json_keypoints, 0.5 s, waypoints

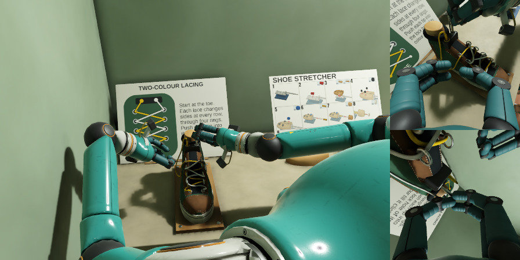R 626 -82 186, 89 45 -7, -26 63 73, 0, tips 0 -8 130, 12 3 131, -12 1 131. L 603 22 155, 19 -80 -58, -98 -11 -17, 13, tips 0 16 130, 12 -14 130, -12 -14 130. Base. Camera -125 320 613, 79 -42 -44, -49 -87 -5
{"right": {"points": [519.5, -136.3, 194.5, 628.8, -88.4, 178.5, 623.6, -75.8, 193.1], "thumb": [0.0, -7.7, 129.8], "index": [11.5, 3.3, 131.1], "middle": [-11.5, 0.7, 130.7]}, "left": {"points": [580.1, 117.3, 224.3, 586.8, 20.1, 152.4, 618.9, 23.7, 158.1], "thumb": [0.0, 15.7, 129.5], "index": [11.5, -14.4, 130.2], "middle": [-11.5, -14.0, 130.3]}, "base": [0.0, 0.0, 0.000]}

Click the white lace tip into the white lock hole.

{"right": {"points": [519.6, -136.3, 187.6, 628.8, -88.3, 171.4, 623.6, -75.7, 186.1], "thumb": [0.0, -3.5, 126.7], "index": [11.5, 0.6, 129.2], "middle": [-11.5, -1.9, 129.0]}, "left": {"points": [580.1, 117.3, 224.4, 586.6, 20.1, 152.4, 619.2, 23.7, 158.2], "thumb": [0.0, 15.6, 129.4], "index": [11.5, -15.1, 130.3], "middle": [-11.5, -14.3, 130.1]}, "base": [0.1, -0.1, 0.000]}
